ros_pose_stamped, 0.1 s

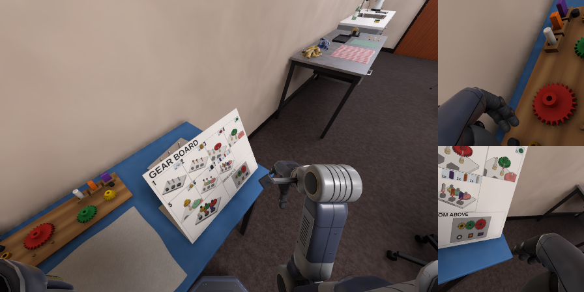R 387 -181 1010, 0 0 -100, 100 0 0, 96, tips 15 -12 123, 21 106 124, 4 106 125, -13 107 122, -28 104 102. L 229 671 924, 0 0 -100, -99 -16 0, 34, tips 15 -22 124, 23 -71 125, 6 -72 125, -10 -41 66, -22 -39 59. Base. Head 0 46. Camera 113 2 1477, 70 0 -72, 0 -100 0
right_pose: {position: {x: 0.3868, y: -0.1811, z: 1.0103}, orientation: {x: -0.707, y: -0.707, z: 0.001, w: 0.000}}
right_gripper: {position: 0.0960}
right_thumb: {thumb_x: 0.0150, thumb_y: -0.0120, thumb_z: 0.1231}
right_index: {index_x: 0.0211, index_y: 0.1056, index_z: 0.1242}
right_middle: {middle_x: 0.0039, middle_y: 0.1063, middle_z: 0.1253}
right_ring: {ring_x: -0.0125, ring_y: 0.1067, ring_z: 0.1216}
right_little: {little_x: -0.0282, little_y: 0.1043, little_z: 0.1022}
left_pose: {position: {x: 0.2286, y: 0.6709, z: 0.9240}, orientation: {x: 0.760, y: -0.649, z: 0.000, w: 0.000}}
left_gripper: {position: 0.0342}
left_thumb: {thumb_x: 0.0154, thumb_y: -0.0225, thumb_z: 0.1240}
left_index: {index_x: 0.0233, index_y: -0.0715, index_z: 0.1255}
left_middle: {middle_x: 0.0064, middle_y: -0.0718, middle_z: 0.1253}
left_ring: {ring_x: -0.0097, ring_y: -0.0406, ring_z: 0.0655}
left_little: {little_x: -0.0216, little_y: -0.0388, little_z: 0.0594}
base: {forward: 0.0000, left: 0.0000, turn_left: 0.000}
head: {pan: 0.002, tilt: 0.799}

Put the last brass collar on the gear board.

right_pose: {position: {x: 0.3866, y: -0.1811, z: 1.0103}, orientation: {x: -0.707, y: -0.707, z: 0.001, w: 0.000}}
left_pose: {position: {x: 0.2286, y: 0.6703, z: 0.9030}, orientation: {x: 0.753, y: -0.658, z: 0.000, w: 0.001}}
left_gripper: {position: 0.0341}
left_thumb: {thumb_x: 0.0153, thumb_y: -0.0226, thumb_z: 0.1240}
left_index: {index_x: 0.0235, index_y: -0.0722, index_z: 0.1255}
left_middle: {middle_x: 0.0064, middle_y: -0.0711, middle_z: 0.1252}
left_ring: {ring_x: -0.0098, ring_y: -0.0407, ring_z: 0.0651}
left_little: {little_x: -0.0212, little_y: -0.0392, little_z: 0.0591}
